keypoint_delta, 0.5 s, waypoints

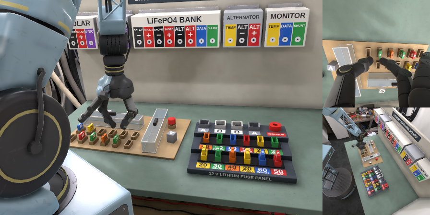R -174 426 842, -7 100 1, -96 -7 29, 15, tips 0 -20 176, 30 122 159, 0 19 178, -30 124 157. Camera 527, -3 41 91, 100 6 0

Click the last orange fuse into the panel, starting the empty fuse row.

R439526521505500499497500502t500500500i500504496m500500500r500499501
